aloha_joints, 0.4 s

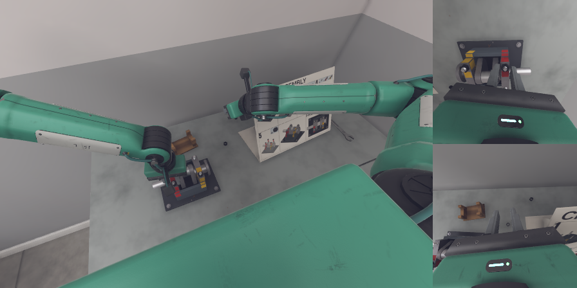R joints 70 66 -84 131 -145 64 67, 561 -262 220, 69 11 -71, 16 -99 1, 25. L joints 102 13 -122 120 -94 60 -88, 402 13 132, 0 1 -100, 21 98 1, 25. Torso joints 780. Base. Head -22 54. Camera 123 -30 681, 54 -22 -81, -37 -93 0
[1.782, 0.234, -2.123, 2.094, -1.642, 1.041, -1.535, 0.23, 1.228, 1.158, -1.471, 2.291, -2.525, 1.117, 1.170, 0.23, 0.780, 0.000, 0.000, 0.000, -0.384, 0.942]

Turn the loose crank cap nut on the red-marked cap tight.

[1.761, 0.249, -2.105, 2.095, -1.658, 1.059, -0.609, 0.23, 1.227, 1.158, -1.471, 2.291, -2.525, 1.117, 1.170, 0.23, 0.780, 0.000, 0.000, 0.000, -0.385, 0.942]
